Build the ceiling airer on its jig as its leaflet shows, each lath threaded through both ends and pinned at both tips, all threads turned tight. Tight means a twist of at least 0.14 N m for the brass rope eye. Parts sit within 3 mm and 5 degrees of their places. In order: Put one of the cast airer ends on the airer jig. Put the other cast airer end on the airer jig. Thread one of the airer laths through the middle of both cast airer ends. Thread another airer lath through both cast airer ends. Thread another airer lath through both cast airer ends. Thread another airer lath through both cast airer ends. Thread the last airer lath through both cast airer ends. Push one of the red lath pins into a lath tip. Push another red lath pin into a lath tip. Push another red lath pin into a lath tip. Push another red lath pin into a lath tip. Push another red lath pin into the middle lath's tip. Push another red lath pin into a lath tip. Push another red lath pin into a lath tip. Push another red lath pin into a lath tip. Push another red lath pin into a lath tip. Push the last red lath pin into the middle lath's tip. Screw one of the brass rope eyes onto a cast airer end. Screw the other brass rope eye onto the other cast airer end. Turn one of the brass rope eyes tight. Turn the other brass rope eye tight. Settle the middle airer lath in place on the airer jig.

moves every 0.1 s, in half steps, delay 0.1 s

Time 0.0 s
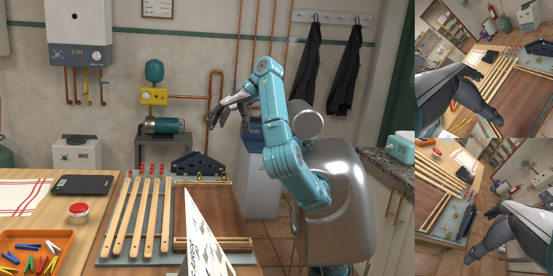C518 R537600606500600500403500524096t515488623i521606624m504606625e585578665 L523577520500600500597500477096t515512623i521394624m504394625e556582465

hold
R502494499 L502494499
R504482499e490498497 L504482499e506484501
R504466499501500502500e486490495 L507468500501500502500e509470498
R504454499e490478493 L507454500e508458501
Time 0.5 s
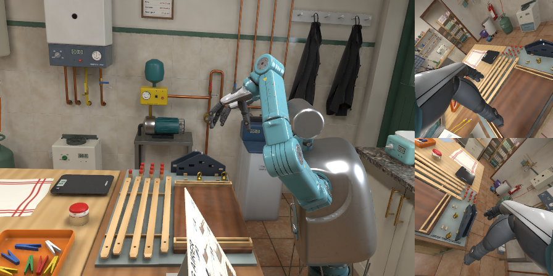C518 R537597606500600500403500524096t515488623i521606624m504606625e585577664 L524574520500600500597500477096t515512623i521394624m504394625e556580465

R504446499e496470491 L504446499e508452507
R500446500e500466490 L500444500e507452510
R500452500500500500500e504466492 L498452501e508456507
R500458500e505466494 L499458498e507460502
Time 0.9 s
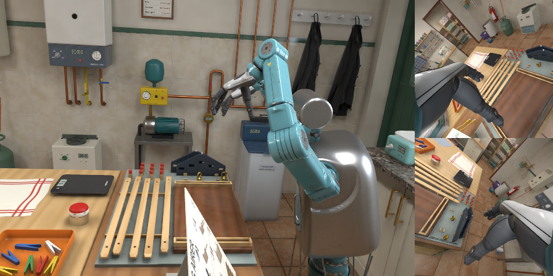C518 R538586606499600500403499524096t515488623i521606624m504606625e584571662 L525563520499600500597501476096t515512623i521394624m504394625e558571466

R500458500e506464495 L499458498e505460504
R497456500e508464494 L500456500e505458504
R497458500e507464492 L498458501e506458505
R498460501e505466494 L497460502e505460506
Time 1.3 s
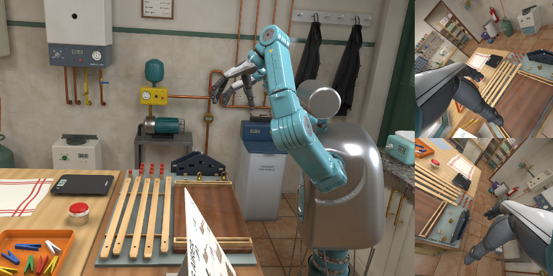C518 R538577606499600500403499524096t515488623i521606624m504606625e585564661 L525554519499600500597501476096t515512623i521394624m504394625e559562467

R498462501e506468495 L496462501e504462505
R496466501e505470496 L496466501e504464502
R496478501499500498500e502476499 L496478501e503472498
R496492501e498490501 L496492501499500498500e500486497
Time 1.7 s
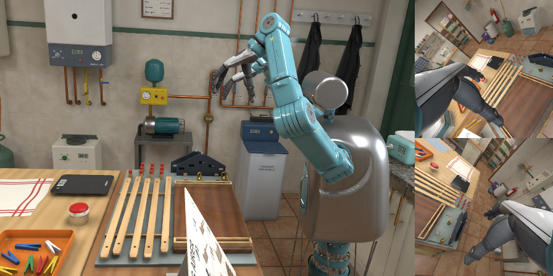C518 R537569606500600500403500524096t515488623i521606624m504606625e586557659 L524546520499600500597501477096t515512623i521394624m504394625e560554468

L496500501
L497500500500500500500
L500498500
hold
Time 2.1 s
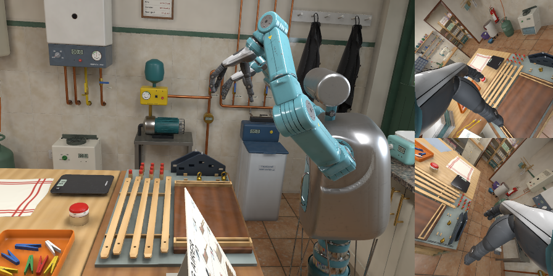C518 R536569606500600500403500524096t515488623i521606624m504606625e586556660 L523546520500600500597500477096t515512623i521394624m504394625e560552468

hold
B503498503
B511491514
B522482528
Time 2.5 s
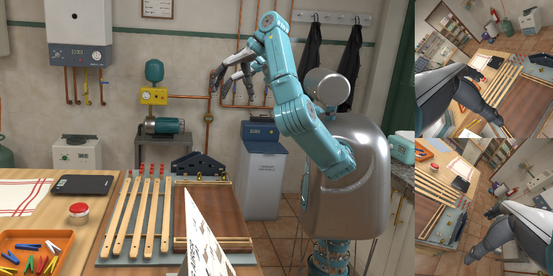C518 R536569606500600500403500523096t515488623i521606624m504606625e585556660 L523546519500600500597500477096t515512623i521394624m504394625e560552468

B533473540
B541468549
B545465555
B545465555
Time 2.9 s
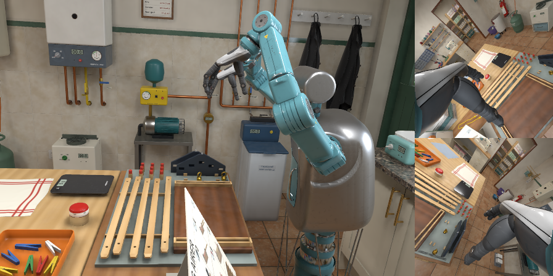C518 R518569607500600500401500510096t515488623i521606624m504606625e564556665 L517546519500600500599500490096t515512623i521394624m504394625e560552472

B542467551
B536472543
B526480532
B514489519
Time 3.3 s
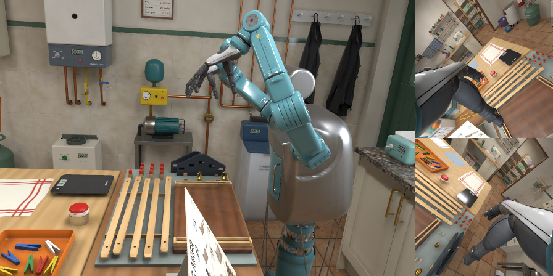C518 R498569605501600500400501496096t515488623i521606624m504606625e533555670 L509546518500600500600500505096t515512623i521394624m504394625e560552478

hold
hold
hold
hold
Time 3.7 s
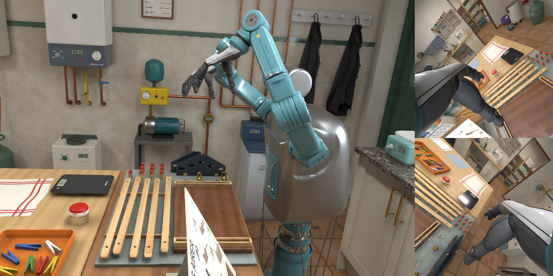C518 R496569604500600500400500493096t515488623i521606624m504606625e527555669 L509546517500600500600500507096t515512623i521394624m504394625e560552479

hold
hold
hold
hold
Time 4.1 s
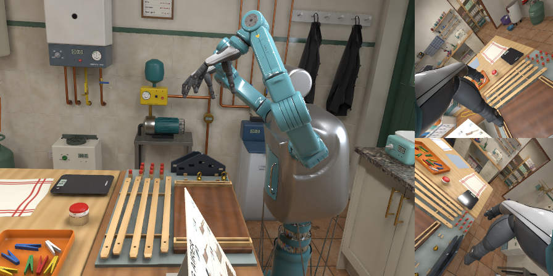C518 R496569604500600500400500494096t515488623i521606624m504606625e527555669 L509546517500600500600500507096t515512623i521394624m504394625e560552479

R500502497499500498500
R504506495495502496500
R509508488491502492500
R511512484486504485500e501502504
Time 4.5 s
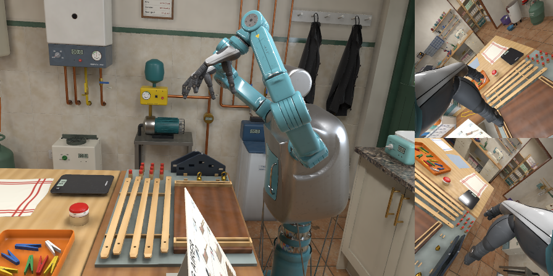C518 R497570603502600497400502494096t515488623i521606624m504606625e527556669 L509546517500600500600500507096t515512623i521394624m504394625e560552479

R514516479481504482500e502500506
R520516477479506479500e502502509
R525516473475508474500e496508505
R529516468473512468500e495510504
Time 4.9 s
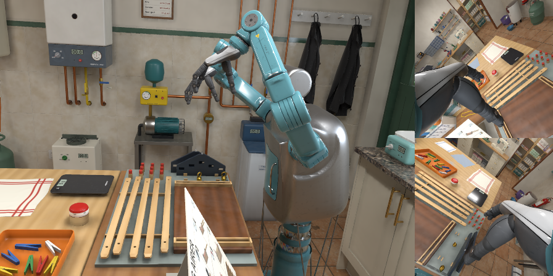C518 R501573598516597484401515497096t515488623i521606624m504606625e527556670 L509546517500600500600500507096t515512623i521394624m504394625e560552479

R533516465470516460500e496508505
R539512462468518454500e496510508
R545504460467522450500e497510510
R547498459465526444500e496514511
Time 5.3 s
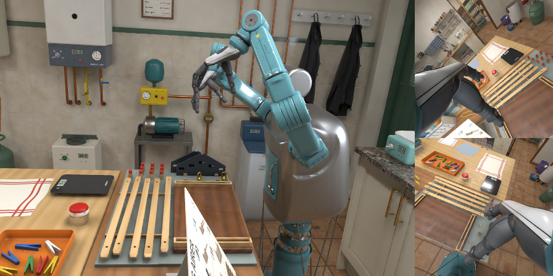C518 R509575589540583460410544501096t515488623i521606624m504606625e526558672 L509546517500600500600500507096t515512623i521394624m504394625e560552479

R547490459466530435500e496514511
R545478460467534427500e497514512
R542466463470536417500e496516511
R536458465472540411500e493520510
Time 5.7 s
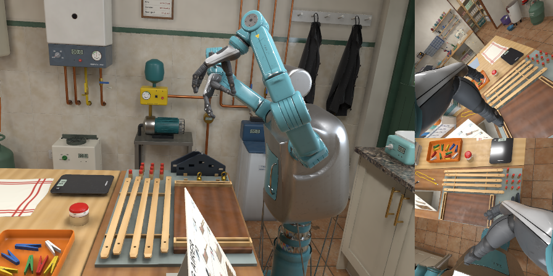C518 R520570580559545432442582504096t515488623i521606624m504606625e525561674 L509546517500600500600500507096t515512623i521394624m504394625e560552479

R527448469476542403500e495518514
R518438474482540393500e499514516
R501432479487540387500e496518511
R483428485491538379500e495522514
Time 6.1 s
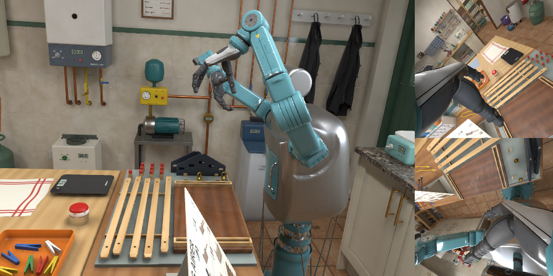C518 R525557572547492412512599497096t515488623i521606624m504606625e524564676 L509546517500600500600500507096t515512623i521394624m504394625e560552479

R468428491495534371500e497522515
R454430500500530364500e498518514
R439436506502524360500e498524517
R423446511502516355500e498526517
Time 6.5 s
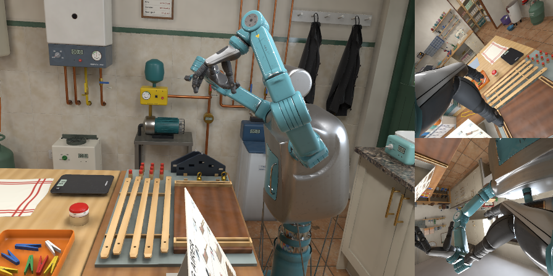C518 R515541571501466406586549483096t515488623i521606624m504606625e524568679 L509546517500600500600500507096t515512623i521394624m504394625e560552479

R411458518500510352500e499522516
R400470524497504351500e501522517 Le497502502
R386482529492506358500e503520518
R373496534490518374500e507510520
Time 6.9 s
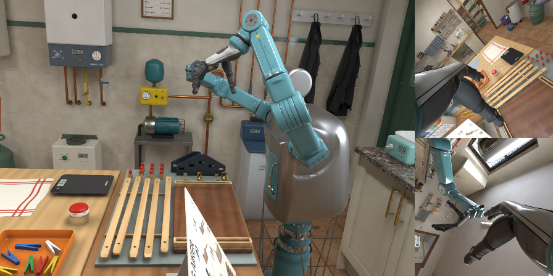C518 R495533574467487407583448477096t515488623i521606624m504606625e524572682 L509546517500600500600500507096t515512623i521394624m504394625e560552479

R363512544495540401500e518496527
R361532558507562434500e525482529
R370552574528572461500e534470532
R391566588546572475500
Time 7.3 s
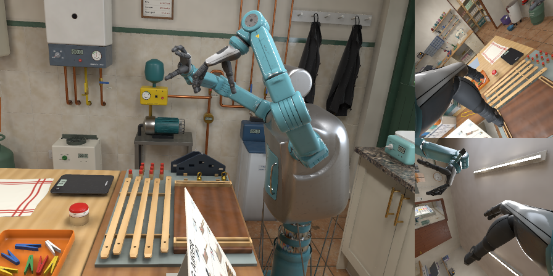C518 R465539585439517423525412460096t515488623i521606624m504606625e527571687 L509546517500600500600500507096t515512623i521394624m504394625e560552479

R418578603556564478500e537476532
R442588615559552475500e537480532
R468600623561538468500e537484532
R489604627558530464500e538490534
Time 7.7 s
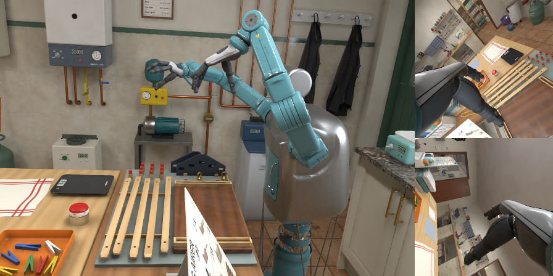C518 R448558609421552467487434426096t515488623i521606624m504606625e534566693 L509546517500600500600500507096t515512623i521394624m504394625e560552479

R512608624551520458500e534502535
R531608620545510453500e534506535
R548604612538500451500e530512533
R561594600531492451500e529516531
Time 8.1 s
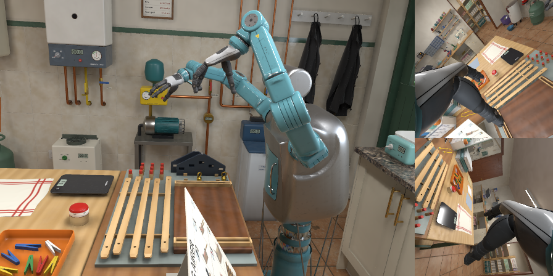C518 R453581636440580499463471412096t515488623i521606624m504606625e542566701 L509546517500600500600500507096t515512623i521394624m504394625e560552479

R571582587525484453500e527518529
R577570575519480455500e525518526
R578556563512476460500e523518523
R578546553508474464500e520516520
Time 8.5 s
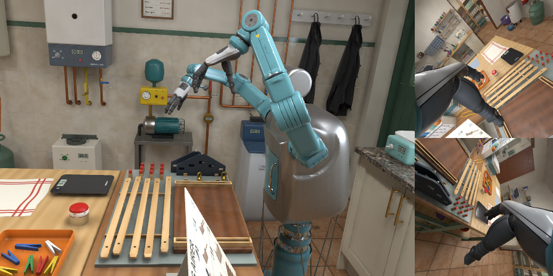C518 R469599654467594508469498405096t515488623i521606624m504606625e548570708 L509546517500600500600500507096t515512623i521394624m504394625e559552479

R574536544505472466500e521514517
R571528537501474472500e517514515
R563520530499474476500e515514513
R555514526497476480500e513510510
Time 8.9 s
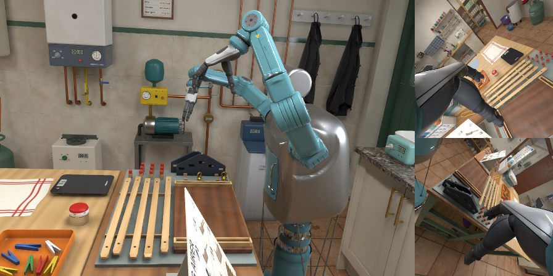C518 R485606663486599506489504401096t515488623i521606624m504606625e553573712 L509546517500600500600500507096t515512623i521394624m504394625e559552479

R546510520497480482500
R538508517496484485500
R530506513496486488500
R520502510497490492500
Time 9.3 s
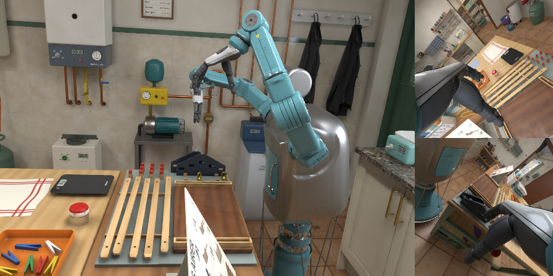C518 R495608667498600501504502400096t515488623i521606624m504606625e555576714 L509546517500600500600500507096t515512623i521394624m504394625e560552479

R511500504498494497500
hold
hold
hold
L498512514500506500500t500496501i500505501m500505500e505500496
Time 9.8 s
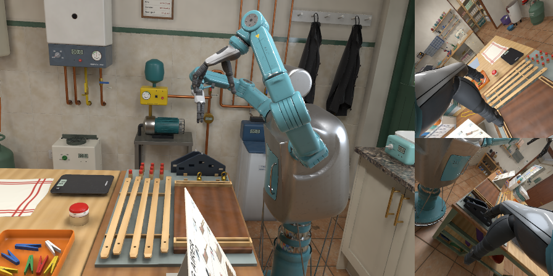C518 R498608667500600500508500400096t515488623i521606624m504606625e556577715 L509546517500600500600500507096t515512623i521394624m504394625e560552479

L495526534500516500500t500490501i500510501m500511500e505504494
L492544556500526500500t500489501i500512501m500512500e495512494
L489556571500532500500t500487500i500512500m500512500
L488564580500536500500t500488500i500511500m500512500
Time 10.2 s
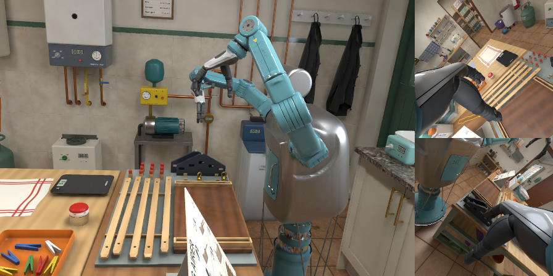C518 R498608667500600500508500400096t515488623i521606624m504606625e556577715 L508551524500600500600500496084t515503624i521404626m504403625e560553478

L489564584502538499500t500488500i500511500m500512500
L489564584502538499500t500487500i500511500m500512500
L487564583502538499500t500488500i500511500m500512500
L489564581503538500500t500490500i500512500m500512500
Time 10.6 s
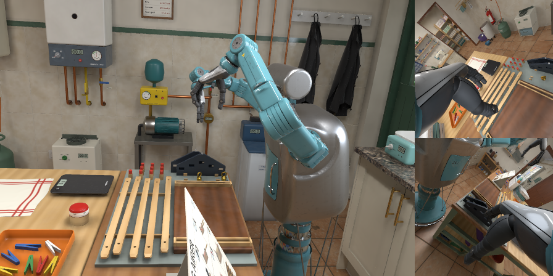C518 R497608667500600500508500400096t515488623i521606624m504606625e556577715 L505564541500600499595500470056t515489624i521418626m504418625e552558479

L489566581503536500500t500491500i500513500m500512500
L487566583500536500500t500491500i500511500m500511500
L487564583500538500500t500490500i500506500m500505500
L489564584502538499500t500500499m500501500
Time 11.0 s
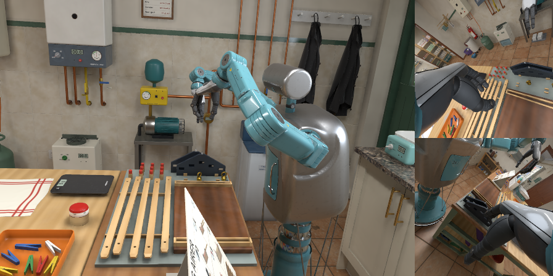C518 R497608667500600500508500400096t515488623i521606624m504606625e556577715 L503578558500600499584500445029t515477625i521433626m504433625e543564484

L489564581503538500500t501491498i500508498m500505499
L487564583501538502500t500499500i500501500m500502500
L487566583500536500500t500494499i500505499m500502499e458532550
L487566583500536500500t501484495i499509497m500505498e462532552
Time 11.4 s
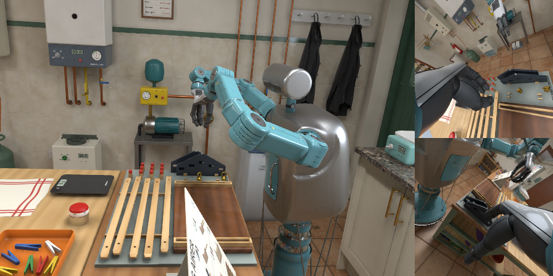C518 R497608667500600500508500400096t515488623i521606624m504606625e556577715 L500592576500600500565500424016t516469623i521440625m504438625e533571493

L489564581503538500500t500501500i500499500m500501500e462538556
L489564581503538500500t499504502i500495501m500499501e463542563
L490564583500538500500e466542571
L489566584500536500500e472540572
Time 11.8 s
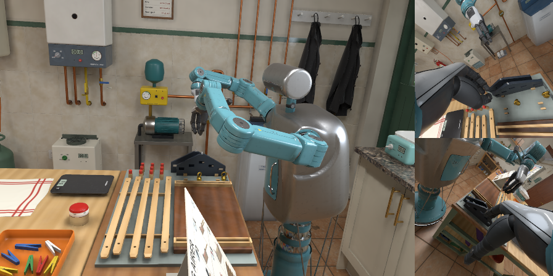C518 R497608667500600500508500400096t515488623i521606624m504606625e556577715 L498605593500600500542500409012t516466623i521440625m504439625e525579505

R501500502 L489562581501536502500t500501500m500499500e479532571
L489554568501530502500e486530564
L493542553501524502500e490528556
L495528536503516500500e493520538
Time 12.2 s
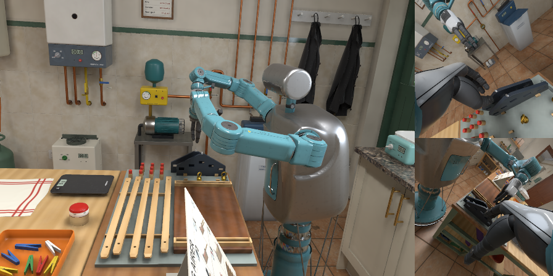C518 R498608668500600500508500400096t515488623i521606624m504606625e556577715 L495618610500600499518499402017t515469624i521437625m504437625e520586520

L496516521500510500500
L499508508500504500500
hold
hold
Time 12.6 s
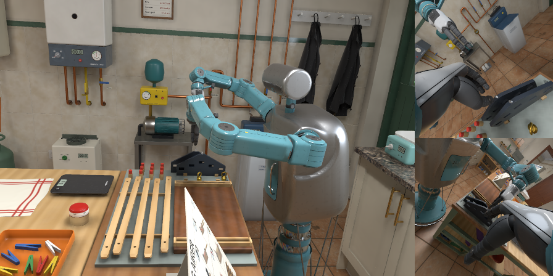C518 R498608668500600500508500400096t515488623i521606624m504606625e556577715 L494623615500600500509500400017t515470624i521437625m504437625e519589526

hold
hold
L500514500
L498528501
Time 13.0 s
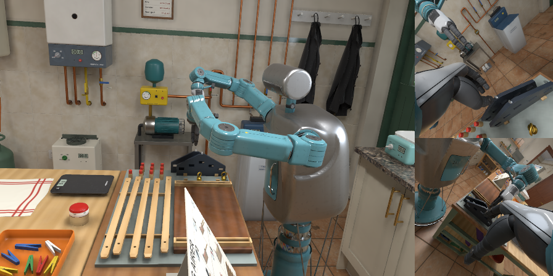C518 R498608668500600500508500400096t515488623i521606624m504606625e556577715 L495623615500600500509500400017t515470624i521437625m504437625e519589526

L497538500
L497536500
L500530500
L500522500
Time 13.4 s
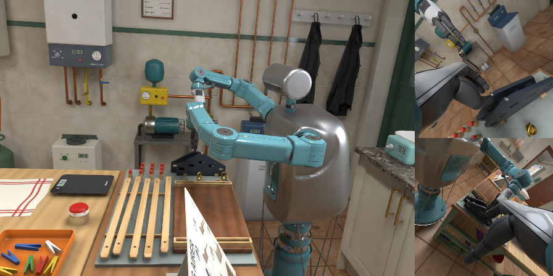C518 R498608668500600500508500400096t515488623i521606624m504606625e556577715 L494630615500600500509500400017t515470624i521437625m504437625e519593525

L500520500
L500520500
L500518500
L500514500
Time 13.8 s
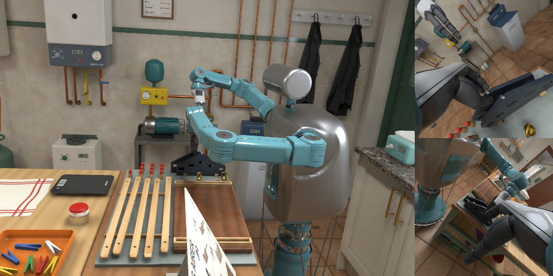C518 R498608668500600500508500400096t515488623i521606624m504606625e556577715 L494635615500600500509500400017t515470624i521437625m504437625e519595525

hold
L500502500
hold
Lt500495500i500504500m500505500
hold
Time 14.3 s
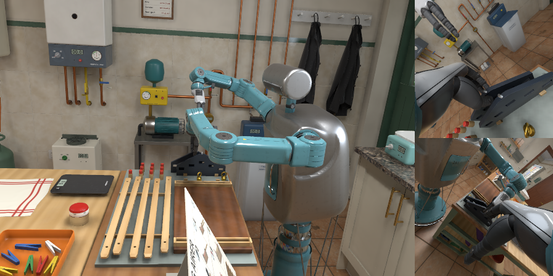C518 R498608668500600500508500400096t515488623i521606624m504606625e556577715 L494636615500600500509500400017t515470624i521437625m504437625e519597525

Li500504500m500505500
Lt500496500i500505500m500505500
Lt500498500m500505500
Lt500501500i500505500m500500499
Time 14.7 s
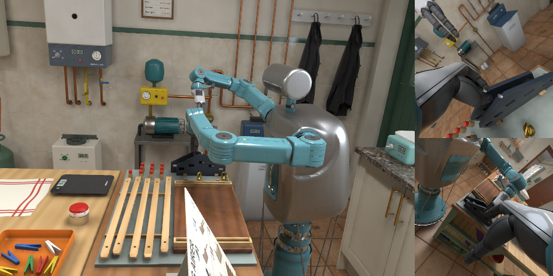C518 R498608668500600500508500400096t515488623i521606624m504606625e556577715 L494636615500600500509500400008t515465625i521443626m504443626e519597525

Lt501491497i500504498m500502498
Lt503476490i499512494m500506496
Lt505464482i499520489m501512495
Lt505463480i498523488m501513494
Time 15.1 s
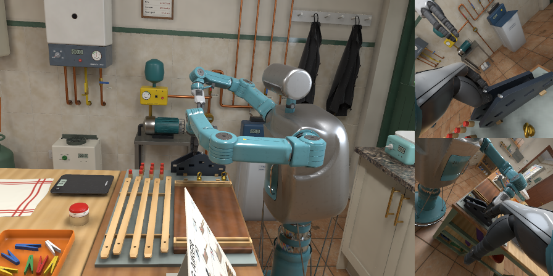C518 R498608668500600500508500400096t515488623i521606624m504606625e556577715 L494636615500600500509500400005t515464624i521444625m504444625e519597525

L498490501t505464481
L498472501i500523488
L500442503m500513493
L502414503m500514493e503450510
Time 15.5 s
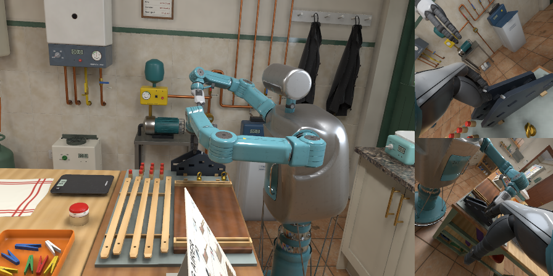C518 R497608668500600500508500400096t515488623i521606624m504606625e556577715 L494633616500600500509500400004t515463624i521444625m505444625e519596525

R502502489t500505501i500495501m500494500 L502394503e505438516
R503508470t500511501i500489501m500489500 L501388502e509436516
R504516442t500511501i500488501m500488500 L501392492e510446510
R506522415t500512500i500488500m500488500e482484486 L502402473500502500500e511452494
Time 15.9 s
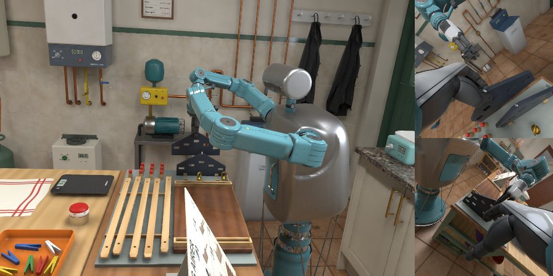C518 R498609663500600500508500400087t515496624i521597626m504598625e555577715 L494611616500600500509500400004t515463624i520444625m505444625e520584528

R510526397t500512500i500489500m500488500e474480479 L507426447e511466464
R510528392t500512500i500489500m500488500e468480474 L510456417e509486430
R509530390t500513500i500489500m500488500e461480469 L512484400e511506409
R506530390t500511500i500489500m500488500e455478461 L512502393e516516399
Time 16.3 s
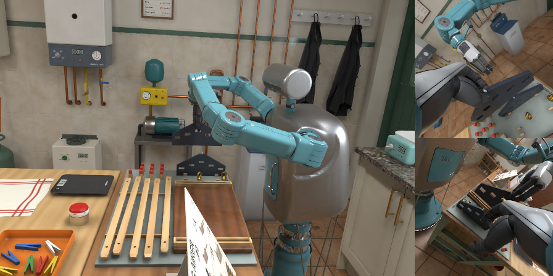C518 R500615642500600501508501400059t515510624i521583626m504584625e550573711 L496599603500600500509500400003t515463624i520444625m505444625e522577521

R509528390t500510500i500488500m500488500e452478454 L513510392e522522403
R510528392t500508500i500494500m500495500e450478448 L513514392e527524407
R508524398t500502500i500496500m500496500e452480446 L513512392e534524409
R507522414t500503500e458484449 L513512392e539524412
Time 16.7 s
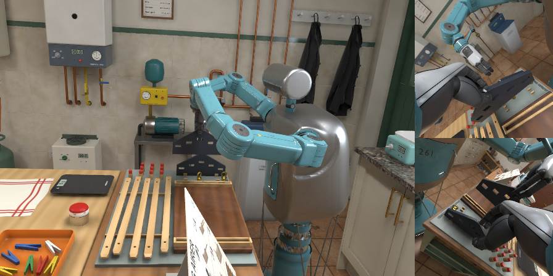C518 R501621620500600501508501400036t515521624i521572626m504572625e540568701 L499601580500600500509500400003t515463624i520444625m505444625e526582500

R506516438i500496499 L513512392e544524419
R502510463t501510498i500492498m500496499 L513512392e549526422
R501504482t500502500i500499500m500499500 L513510392e552520430
R502502493500502500500t500499500i500503501 L513512392e554518436
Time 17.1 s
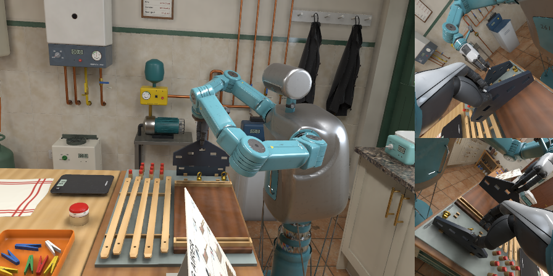C518 R502624608500600500508500400026t516527624i521566624m504569625e534565692 L501604557500600500509500400003t515463624i520444625m505444625e536587483

L513510392e558516441
R500500500500500500500i500502500m500501500 L513512392e557520446
L512510393e561514451
L512512393
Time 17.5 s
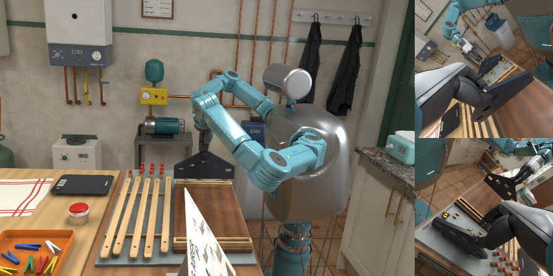C518 R502624608500600500508500400031t515524624i521570625m504570625e533565692 L504607534500600500509500400003t515463624i520444625m505444625e548591469

L513510392
L513512392
L513510392
L513510392
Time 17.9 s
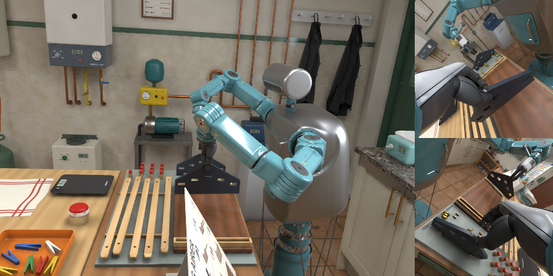C518 R502624607500600500508500400032t515524624i521570625m504570625e533565692 L507610511500600500509500400003t515463624i520444625m505444625e561594461

L514512393t504465481m500514492
L513512395498502501500
L511516396
L510528402m503512493e528498491
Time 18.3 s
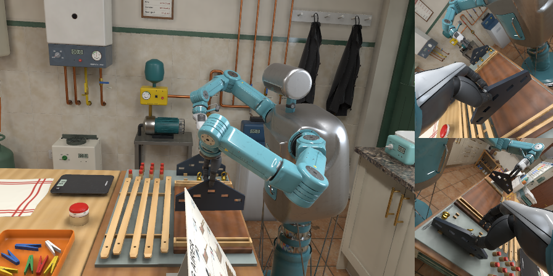C518 R502624608500600500508500400032t515524624i521570625m504570625e533565692 L510613489499600501508501400003t515463624i520444625m501446624e570596457

L509540423499500498500
L506550452
L503548478
L501532492t503465481
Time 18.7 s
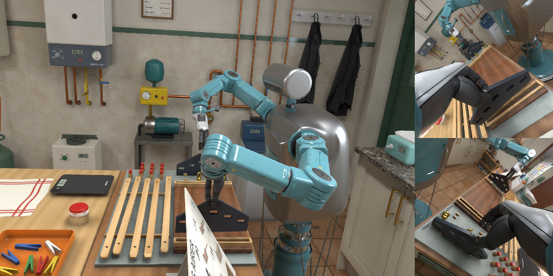C518 R502624607500600500508500400032t515524624i521570625m504570625e533565692 L512622474500600501508501400003t516463624i520444625m502445624e575596456

L499514498
L500504500
hold
hold
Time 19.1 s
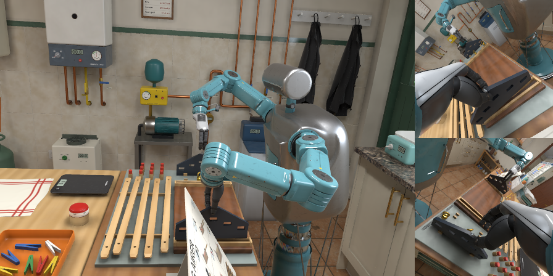C518 R502624608500600500508500400032t515524624i521570625m504570625e533565692 L512626474500600500508500400003t515463624i520444625m502445624e576597455

hold
hold
Lt502465481
hold
hold
